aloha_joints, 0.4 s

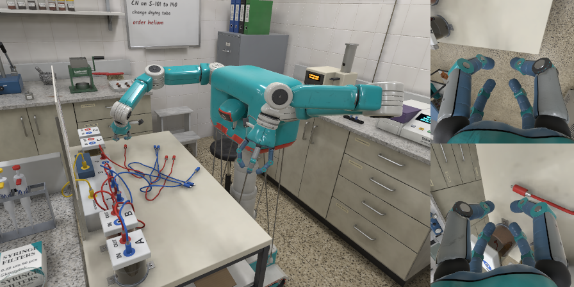R joints 87 33 -95 65 77 -102 8, 548 -293 82, -5 -64 -77, 75 48 -45, 34, tips 0 -24 123, 24 0 123, 0 24 123, -24 0 123. L joints 87 120 -75 134 -77 74 -101, 325 441 244, 30 1 -95, -67 -70 -22, 34, tips 0 24 123, 23 0 123, 0 -24 123, -23 0 123. Torso joints 505. Base. Camera 760 979 649, -45 -78 -44, -87 49 4
[1.515, 2.097, -1.303, 2.333, -1.343, 1.291, -1.767, 0.27, 0.000, 0.024, 0.123, 0.023, 0.000, 0.123, 0.000, -0.024, 0.123, -0.023, 0.000, 0.123, 1.519, 0.578, -1.654, 1.137, 1.342, -1.787, 0.145, 0.27, 0.000, -0.024, 0.123, 0.024, 0.000, 0.123, 0.000, 0.024, 0.123, -0.024, 0.000, 0.123, 0.505, 0.000, 0.000, 0.000]

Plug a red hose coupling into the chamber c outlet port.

[1.515, 2.098, -1.304, 2.333, -1.342, 1.291, -1.767, 0.27, 0.000, 0.024, 0.123, 0.023, 0.000, 0.123, 0.000, -0.024, 0.123, -0.024, 0.000, 0.123, 1.439, 0.534, -1.641, 1.011, 1.365, -1.792, 0.238, 0.27, 0.000, -0.024, 0.123, 0.023, 0.000, 0.123, 0.000, 0.023, 0.123, -0.024, 0.000, 0.123, 0.505, 0.000, 0.000, 0.000]
